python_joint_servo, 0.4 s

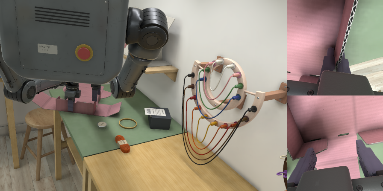R joints 27 -9 -17 65 -11 -91 -53, 560 -50 84, 3 1 -100, 99 -12 3, 77. L joints 17 -3 -18 71 -31 -89 -48, 490 81 27, 0 4 -100, -99 12 0, 7. Torso joints 506. Base. Camera -748 -139 722, 90 -13 -42, -8 -99 13
right.servo_j([0.467, -0.158, -0.295, 1.132, -0.190, -1.590, -0.925])
right.gripper.move(0.077)
left.servo_j([0.304, -0.055, -0.312, 1.243, -0.538, -1.560, -0.839])
left.gripper.move(0.007)
torso.move(0.506)
base.move(0.000, 0.000, 0.000)

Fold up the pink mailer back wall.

right.servo_j([0.589, -0.130, -0.333, 0.994, -0.180, -1.439, -0.917])
left.servo_j([0.300, -0.052, -0.313, 1.250, -0.538, -1.555, -0.838])
left.gripper.move(0.000)
